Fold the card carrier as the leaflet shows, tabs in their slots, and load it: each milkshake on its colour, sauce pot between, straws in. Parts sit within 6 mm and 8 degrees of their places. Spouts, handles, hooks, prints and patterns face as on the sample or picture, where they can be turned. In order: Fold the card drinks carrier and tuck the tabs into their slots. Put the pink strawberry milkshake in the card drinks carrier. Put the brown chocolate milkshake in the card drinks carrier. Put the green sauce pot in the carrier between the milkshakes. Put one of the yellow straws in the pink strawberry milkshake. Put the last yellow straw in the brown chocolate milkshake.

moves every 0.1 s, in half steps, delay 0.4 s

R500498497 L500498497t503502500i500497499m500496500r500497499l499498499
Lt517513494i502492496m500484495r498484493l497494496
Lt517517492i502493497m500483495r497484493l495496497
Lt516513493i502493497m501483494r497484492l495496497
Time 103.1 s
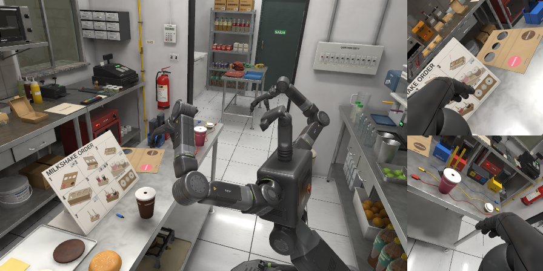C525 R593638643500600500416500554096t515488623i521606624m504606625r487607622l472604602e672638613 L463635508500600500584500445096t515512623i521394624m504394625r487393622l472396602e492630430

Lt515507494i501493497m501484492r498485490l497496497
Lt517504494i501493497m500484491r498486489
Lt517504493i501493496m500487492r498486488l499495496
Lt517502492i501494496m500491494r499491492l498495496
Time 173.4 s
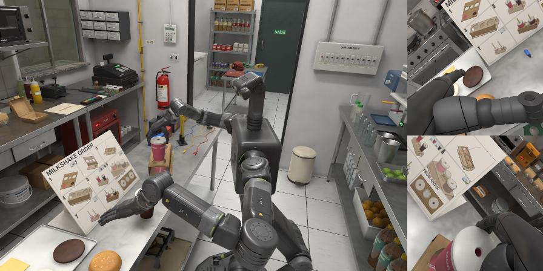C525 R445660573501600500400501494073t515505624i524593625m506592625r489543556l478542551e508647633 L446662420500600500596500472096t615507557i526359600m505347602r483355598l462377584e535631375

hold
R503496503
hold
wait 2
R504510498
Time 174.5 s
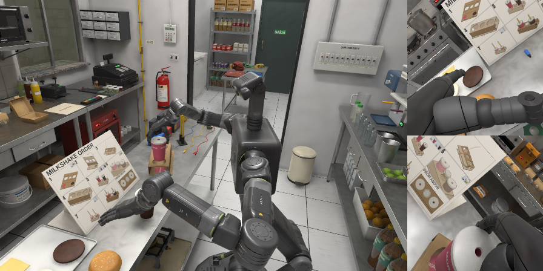C525 R446662573501600500400501494073t515505624i524593625m506592625r489543556l478542551e510649634 L446662419500600500596500472096t615507557i526359600m505347602r483355598l462377584e535631375

R502534501
R502518501
R502506501
hold
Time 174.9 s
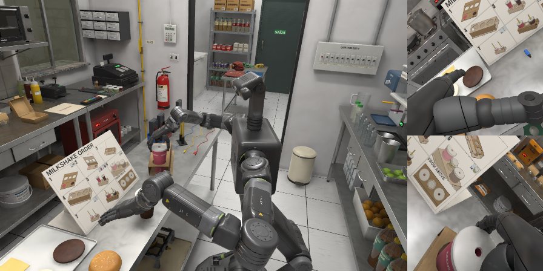C525 R446674573501600500400501494073t515505624i524593625m506592625r489543556l478542551e514653635 L446662420500600500596500472096t615507557i526359600m505347602r483355598l462377584e535631375

hold
Rt500512500i500494501m500494500
R502498501t500499500i500499500m500499500
R502496501i500501500m500501500
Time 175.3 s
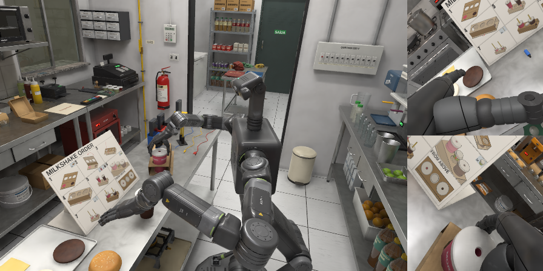C525 R446678573500600500400500494073t515505624i524593625m506592625r489543556l478542551e515654635 L446662419500600500596500472096t615507557i526359600m505347602r483355598l462377584e535631375

R502492501t500499500i500502500m500502500
R502474501t500499500i500502500m500502500
R501454496t500498500i500502500m500503500
R499452469500498500500t500490500i499504501m500508500r500499504l501498502
R499466438500494500500t500485498i499508500m500513500r500499503l500499503
R497486411500492500500t500489498i499508499m500509500r500498506l501498505
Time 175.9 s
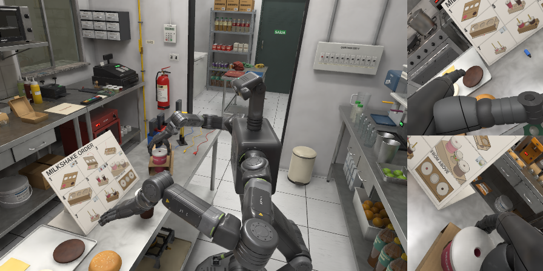C525 R446677573501600500400501494079t515502624i524596625m506595625r489543556l478542551e515654635 L446662419500600500596500472096t615507557i526359600m505347602r483355598l462377584e535631375

R497494395500492500500m500503500r500499504l500499504e424508434
R498498388500490500500t500499500i500502499
R499498389500490500500r500500502l500500502
R499500389500490500500r500500502
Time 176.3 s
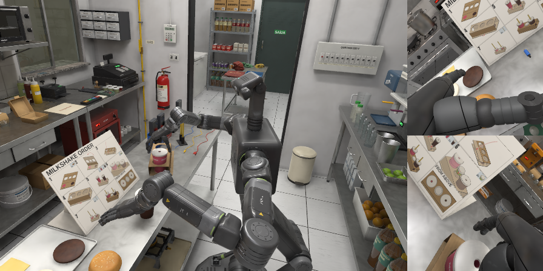C525 R446670563500600500400500491096t515488623i523604625m506607626r490541560l478540554e505654628 L446662420500600500596500472096t615507557i526359600m505347602r483355598l462377584e535631375

R499498389500490500500l501500502
R500498392500490500500r500500502
R500498392499492502500
R500498392499492502500
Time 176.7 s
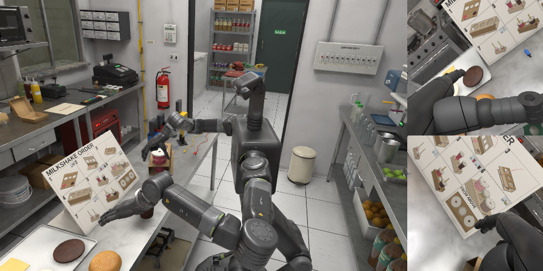C525 R446670540501600501401501485096t515487623i523606624m506607626r490541563l478540558e490655612 L446662419500600500596500472096t615507557i526359600m505347602r483355598l462377584e535631375

R498498391497490500500r500500501l500499501
R498498391498490499500e466470414
R500498392500490500500e466440427
R500498395499492502500e472438426
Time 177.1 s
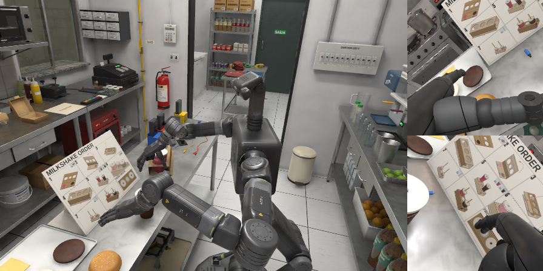C525 R445670517500600501402501479096t515487623i523606624m506607626r490541565l478540559e480655593 L446662419500600500596500472096t615507557i526359600m505347602r483355598l462377584e535631375

R500498400499492502500e483462422
R500498423499494502500
R500498452499496502500
R500498477
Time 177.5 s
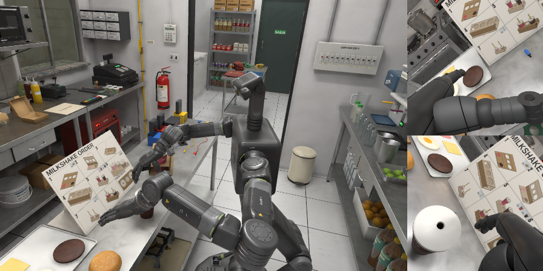C525 R444670495501600501404501472096t515487623i523606624m506607626r490540566l478539560e474646577 L446662419500600500596500472096t615507557i526359600m505347602r483355598l462377584e535631375

hold
hold
hold
hold
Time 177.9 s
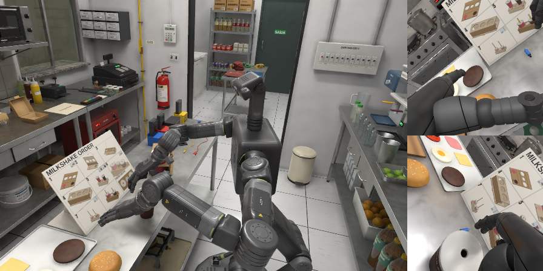C525 R444670483500600501405501469096t515487623i523606624m506607626r490540566l478539560e473644567 L446662419500600500596500472096t615507557i526359600m505347602r483355598l462377584e535631375

R502506501
R503516500
R502528501
R502536501500498500500
R502536501
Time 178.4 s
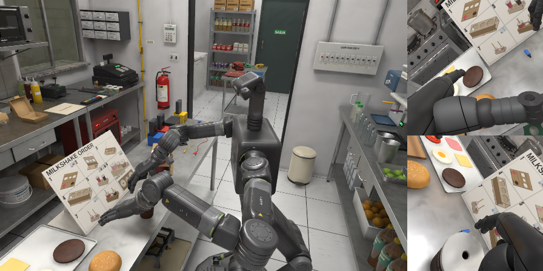C525 R444670483500600500405500469096t515487623i523606624m506607626r490540566l478539560e473645567 L446662419500600500596500472096t615507557i526359600m505347602r483355598l462377584e535631375

R502530501
R502518504
hold
hold
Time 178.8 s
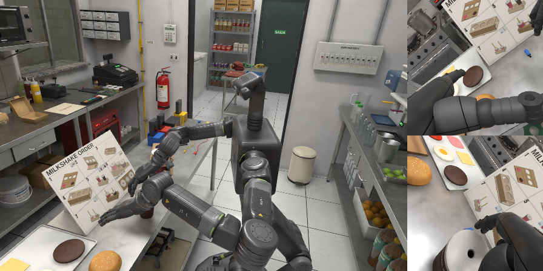C525 R444676483500600500405501469096t515487623i523606624m506607626r490540566l478539560e474648568 L446662419500600500596500472096t615507557i526359600m505347602r483355598l462377584e535631375

hold
hold
hold
Rt500505502i500490502m500494500
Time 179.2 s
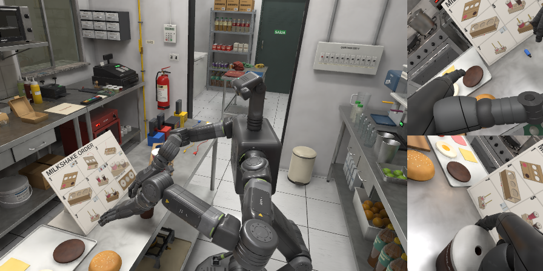C525 R444680483500600500405500468096t515487623i523606624m506607626r490540566l478539560e474650568 L446662419500600500596500472096t615507557i526359600m505347602r483355598l462377584e535631375

Rt500511502i500484502m500488500
Rt500511501i500486501m500489500
Rt500512500i500503500m500489500
Rt500499500i500503500m500498500
Rt500504501i500494500m500499500r500500499l501501499
R502498501t500514502i500488501m500495500r500500497l501501497
Rt500523501i499488500m500491499
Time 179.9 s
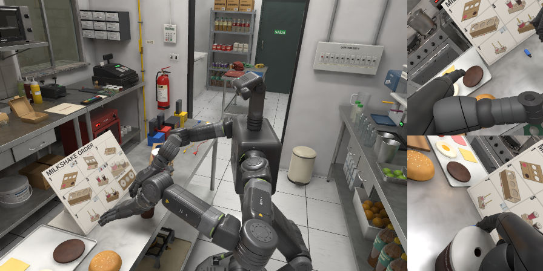C525 R444680483500600500405500468081t515498625i524592626m506595626r490540566l478539560e474650568 L446662419500600500596500472096t615507557i526359600m505347602r483355598l462377584e535631375

Rr500500497l501500497
Rt501521500i499486500m500490499r500500497
Rl501500498
Rr500500497l500500498
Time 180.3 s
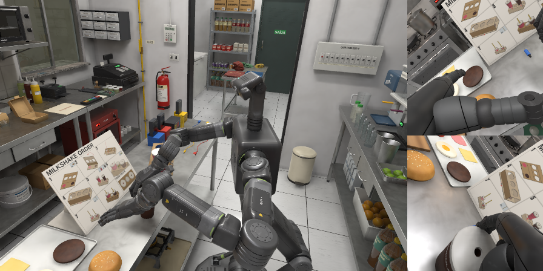C525 R444679483500600500405500468075t515502625i524593626m506592626r490541564l479540558e474650568 L446662419500600500596500472096t615507557i526359600m505347602r483355598l462377584e535631375

Rl500500498
R503496503
R503492503r500501497l500501498
R502480501
R500448503
R500418503r500501499l500501499e489450491
